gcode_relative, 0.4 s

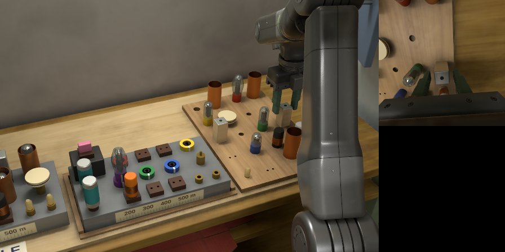R 516 -271 881, 0 0 -100, -12 -99 0, 46. Base. Camera -268 468 1575, 70 -40 -59, -49 -87 1

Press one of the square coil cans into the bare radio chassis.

G91 G1 X0.1 Y0.0 Z-6.9 A0.0 B-0.3 C0.0 S0.0
